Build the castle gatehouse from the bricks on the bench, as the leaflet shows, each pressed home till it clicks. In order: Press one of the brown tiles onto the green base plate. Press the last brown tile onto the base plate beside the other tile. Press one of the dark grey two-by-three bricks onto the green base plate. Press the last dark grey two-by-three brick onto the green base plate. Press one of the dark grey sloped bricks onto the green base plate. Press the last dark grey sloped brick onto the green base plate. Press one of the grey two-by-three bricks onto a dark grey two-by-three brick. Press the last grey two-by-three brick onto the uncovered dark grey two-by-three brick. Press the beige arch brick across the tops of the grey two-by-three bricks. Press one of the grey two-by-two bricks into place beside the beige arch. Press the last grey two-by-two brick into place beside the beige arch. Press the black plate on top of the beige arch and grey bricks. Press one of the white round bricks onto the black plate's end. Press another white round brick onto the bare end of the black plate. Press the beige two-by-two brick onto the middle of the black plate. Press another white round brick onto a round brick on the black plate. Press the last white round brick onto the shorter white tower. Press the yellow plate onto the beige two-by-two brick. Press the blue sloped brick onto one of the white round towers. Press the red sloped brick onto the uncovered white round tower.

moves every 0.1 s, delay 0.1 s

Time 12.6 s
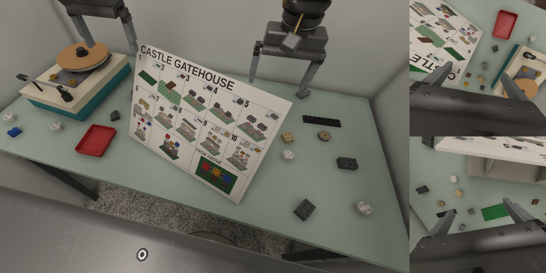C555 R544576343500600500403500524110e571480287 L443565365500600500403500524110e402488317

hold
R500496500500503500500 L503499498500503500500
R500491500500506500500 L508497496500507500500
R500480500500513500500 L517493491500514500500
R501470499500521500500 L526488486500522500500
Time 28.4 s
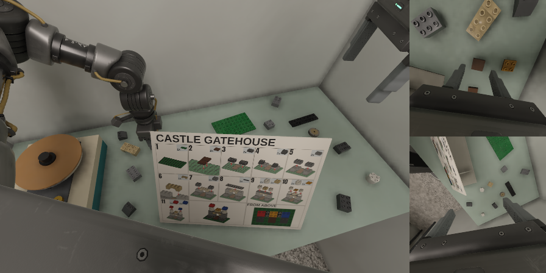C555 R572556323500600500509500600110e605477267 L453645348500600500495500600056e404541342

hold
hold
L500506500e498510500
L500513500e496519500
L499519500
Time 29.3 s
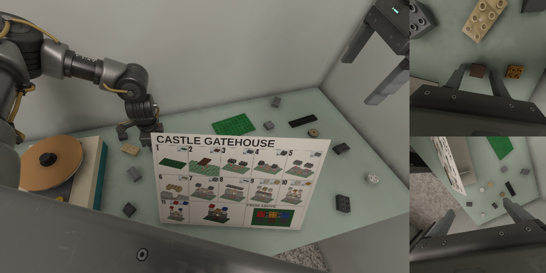C555 R572557323500600500509500600110e605477268 L453655348500600500495500600056e403551342

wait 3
L500500500
L500499500
L500497500
L500496500
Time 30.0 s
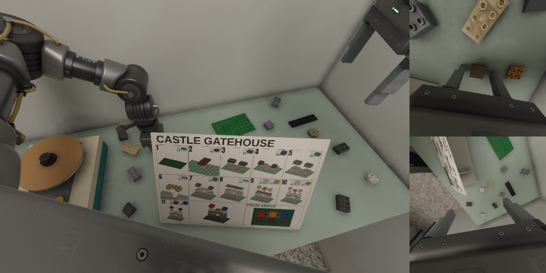C555 R572557323500600500509500600110e605477268 L453655348500600500495500600056e403551342

hold
hold
hold
L500499499
hold
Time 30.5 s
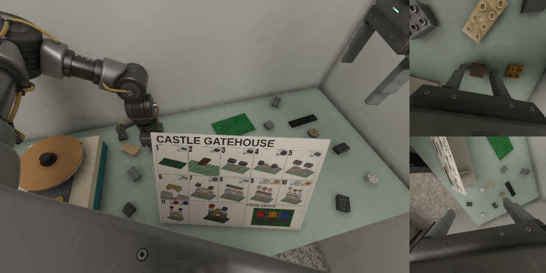C555 R572557323500600500509500600110e605477268 L453654348500600500495500600056e403550342

hold
hold
L500500500500500500460
L500500500500500500460
L500500500500500500460
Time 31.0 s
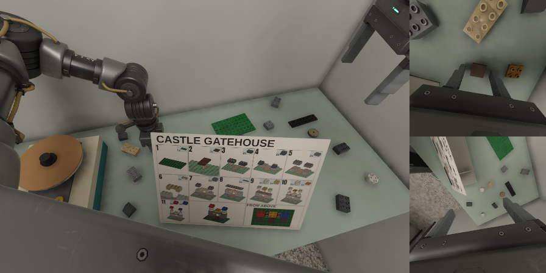C555 R572557323500600500509500600110e605477268 L453654348500600500495500600040e403550342

L500500500500500500460
hold
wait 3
L500495500
L501488500
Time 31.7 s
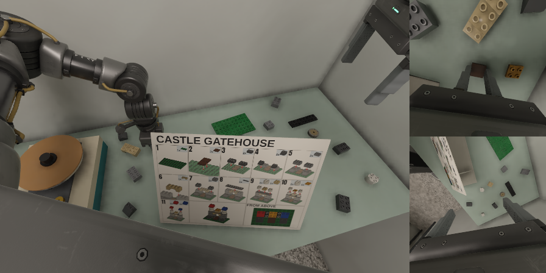C555 R572557323500600500509500600110e605477268 L453654348500600500495500600030e403550342

L503478500500501500500
L508473501500503500500
L520475505500509500500
L533483509500515500500
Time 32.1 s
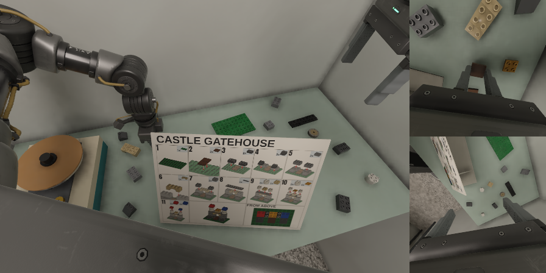C555 R572557323500600500509500600110e605477268 L455646348500600500498500600030e405544343

L546492512500521500500e545493513
L555498515500525500500e553495514
Re500500500 L559500515500527500500e559497511
L559500515500527500500e558499508
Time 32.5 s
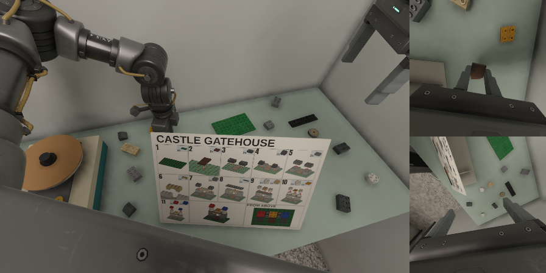C555 R572558323500600500509500600110e605477268 L473643353500600500527500596030e424543347

L557502514500526500500e557501504
L559500515501526499500e559499500
L558501515501526499500
L559500515501527499500
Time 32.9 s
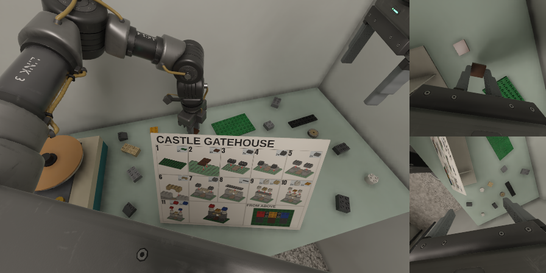C555 R572557323500600500509500600110e605477268 L496643358500600500559500581030e448542347

L559500515500527500500
L558501514500526500500
L554502514501525500500
L548504513501522499500
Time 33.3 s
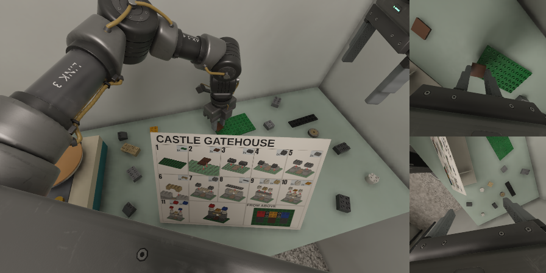C555 R572557323500600500509500600110e605477268 L519643364500600499583501555030e472544341

L535508510501516499500
L522511506501510499500e526521487
Re501499500 L509512503500505500500e514520492
L502510501e505515496
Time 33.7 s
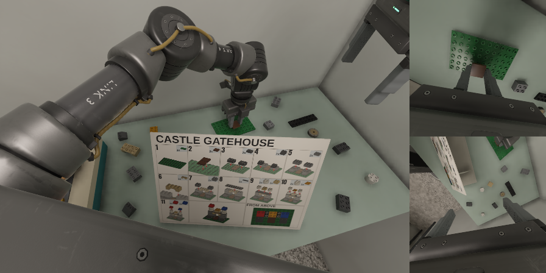C555 R572558323500600500509500600110e605477268 L531648367500600500593500537030e484552335

hold
L500501500
hold
hold
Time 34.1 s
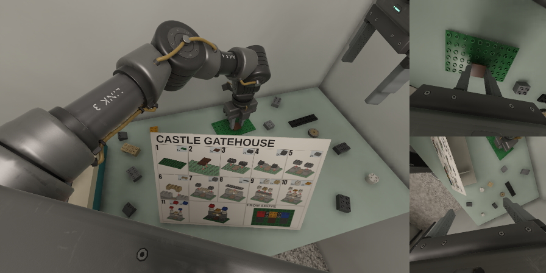C555 R572557323500600500509500600110e605477268 L532648367500600500593500536030e485553335

hold
hold
L499501501
L499503501
L499505501
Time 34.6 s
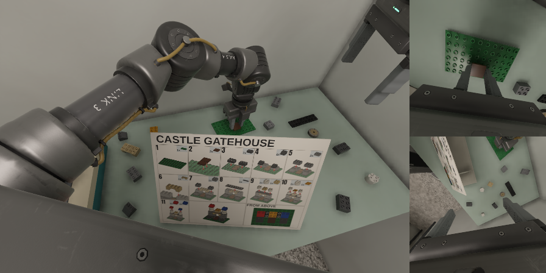C555 R572557323500600500509500600110e605477268 L532649367500600500593500536030e485554335

L500505500
L500505500
L500504500
hold
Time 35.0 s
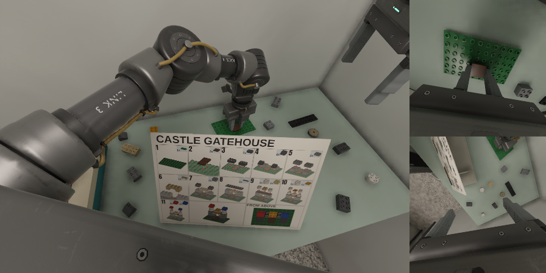C555 R572557323500600500509500600110e605477268 L532651367500600500593500536030e485555335

L500502500
hold
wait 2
L500502500
L500504500
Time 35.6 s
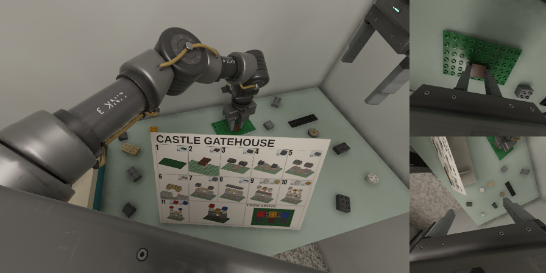C555 R572557323500600500509500600110e605477268 L532651368500600500593500536030e485556335

L500505500
L500507500
L500507500500500500500
hold
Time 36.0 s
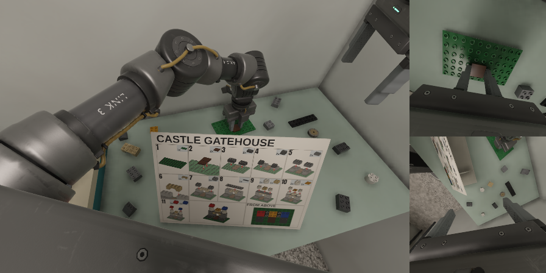C555 R572557323500600500509500600110e605477268 L532652368500600500593500536030e486556335

hold
hold
L500502500
L500500500500500500512
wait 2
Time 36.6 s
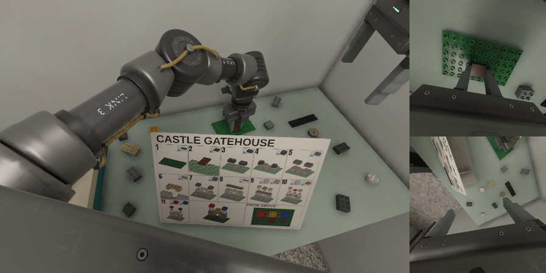C555 R572557323500600500509500600110e605477268 L532652367500600500593500536030e485556334

hold
hold
hold
hold
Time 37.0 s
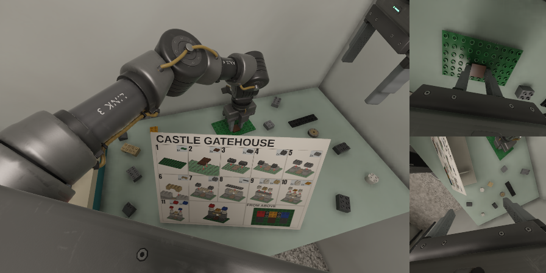C555 R572557323500600500509500600110e605477268 L532652367500600500593500536042e485556334

hold
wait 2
L499494500
L499489500
L495481499
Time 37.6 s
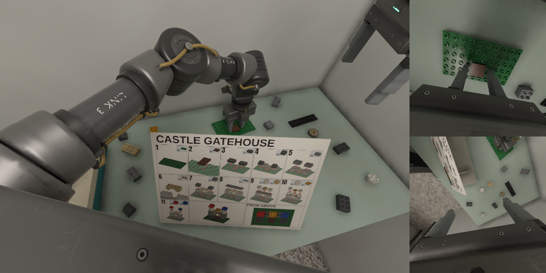C555 R572557323500600500509500600110e605477268 L531650368500600500593500536042e485555335

L489478496500501500503
L476481492500503500500
L464488488500505500505
L454495485499506500500
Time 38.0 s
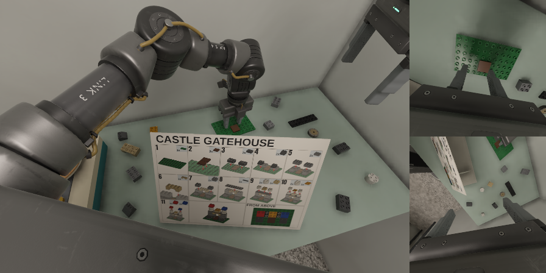C555 R572557323500600500509500600110e605477268 L523644365500600501594500533047e473547341

L449498484499507500503
L447500483499507500500e446489513
L447499483500507500500e448487509
L448499482500507500500e449489506
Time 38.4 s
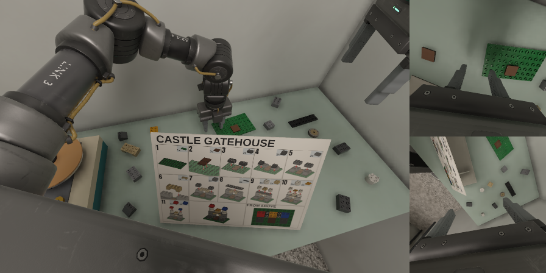C555 R572557323500600500509500600110e605477268 L503643359500600500597500524050e452542347

L448500482500507500504
L448500483499507500500
L452502485499506501500
L463505488499505501500
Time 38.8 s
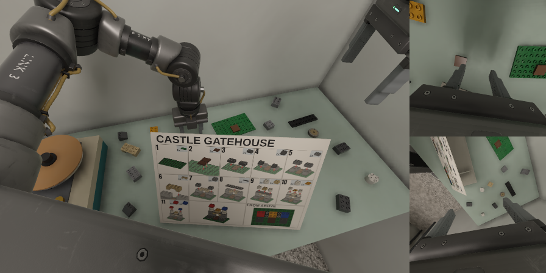C555 R572557323500600500509500600110e605477268 L483643353500600500599499515054e432540348

L476509492
L488510495500502500500
L496508499
L500504500
